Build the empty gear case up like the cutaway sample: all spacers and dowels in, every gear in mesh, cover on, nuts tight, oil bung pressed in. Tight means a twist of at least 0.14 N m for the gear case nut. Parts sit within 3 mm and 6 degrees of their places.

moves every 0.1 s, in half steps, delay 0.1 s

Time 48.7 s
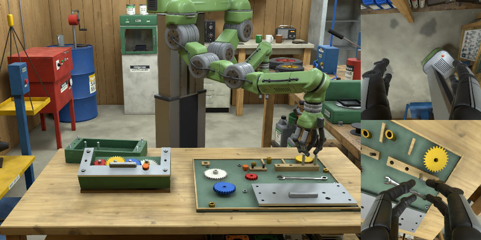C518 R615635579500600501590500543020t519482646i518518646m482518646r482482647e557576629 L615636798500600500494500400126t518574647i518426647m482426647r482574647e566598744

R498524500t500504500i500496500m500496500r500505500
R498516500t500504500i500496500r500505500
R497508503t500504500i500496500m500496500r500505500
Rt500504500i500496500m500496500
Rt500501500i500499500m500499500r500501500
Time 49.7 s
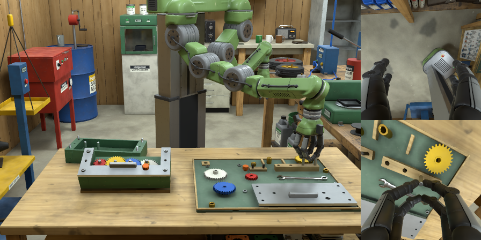C518 R615638579500600501590500543005t519490646i518510645m482507644r482496644e557577629 L615636798500600500494500400126t518574647i518426647m482426647r482574647e566598744

R497472503r500514493
R497468503
R498452500m500486493
R498436500
R498430500
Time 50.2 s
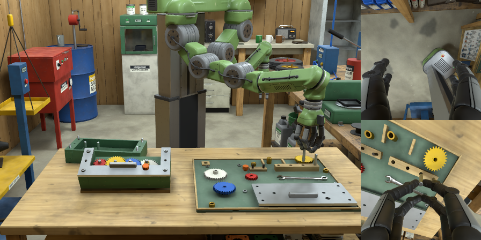C518 R615627578500600500590500543004t519490646i518510646m482506644r482495644e557573629 L615636798500600500494500400126t518574647i518426647m482426647r482574647e566598744

R498440502
R497464503
hold
R498498500
hold
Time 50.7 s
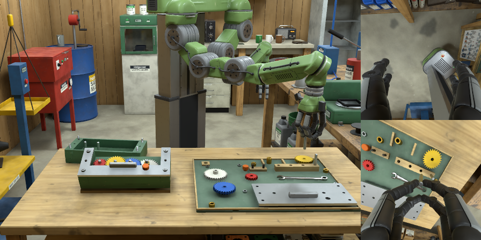C518 R615619579500600500590500543004t519490646i518510646m482506644r482495644e557568628 L615636798500600500494500400126t518574647i518426647m482426647r482574647e566598744

hold
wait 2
R497498503
R497498505
hold
hold
